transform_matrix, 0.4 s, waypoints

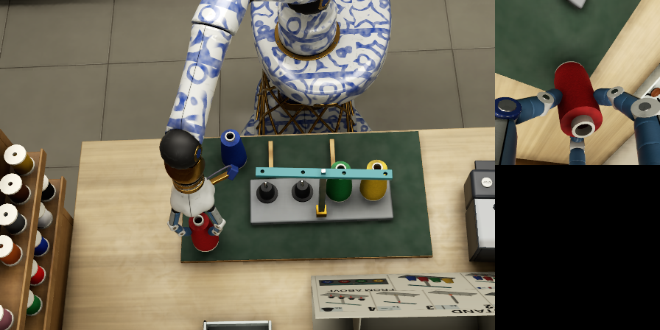R 579 -245 1016, 20 1 -98, 98 -1 20, 39, tips 0 -28 146, 24 14 146, -24 13 146. Base. Camera 1106 -53 2401, -43 -6 -90, 1 100 -7
matrix: 0.007 0.979 0.202 0.579 1.000 -0.009 0.009 -0.245 0.010 0.202 -0.979 1.016; gripper: 0.039; thumb: 0.000 -0.028 0.146; index: 0.024 0.014 0.146; middle: -0.024 0.013 0.146
base: 0.000 0.000 0.000

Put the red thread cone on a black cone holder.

matrix: 0.006 0.980 0.201 0.512 1.000 -0.008 0.008 -0.215 0.010 0.201 -0.980 1.069; gripper: 0.025; thumb: 0.000 -0.013 0.141; index: 0.004 0.002 0.137; middle: -0.005 0.002 0.138
